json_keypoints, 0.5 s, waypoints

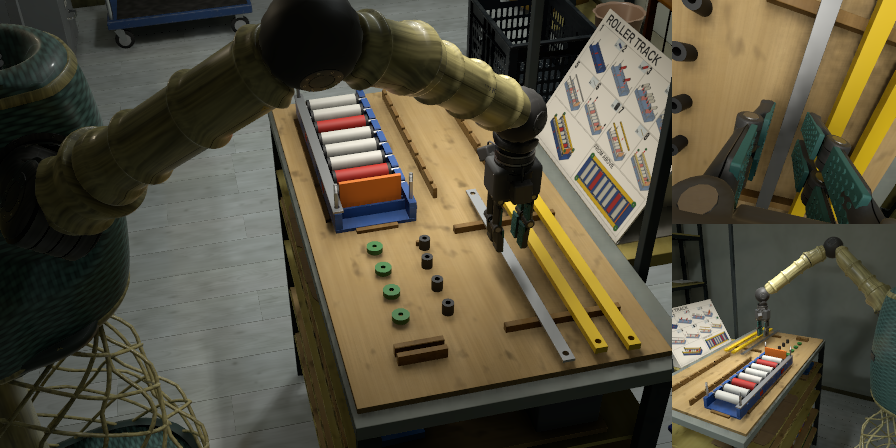R 755 -407 88, 0 0 -100, 96 -27 0, 30. Base. Camera 11 -1339 989, 33 73 -60, 89 -45 -5
{"arm": {"points": [755.5, -406.9, 208.1, 731.2, -400.1, 88.2, 779.1, -413.4, 88.0]}, "base": [0.0, 0.0, 0.000]}

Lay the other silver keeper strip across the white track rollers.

{"arm": {"points": [760.4, -423.6, 181.3, 737.0, -417.4, 61.2, 784.9, -430.8, 61.5]}}
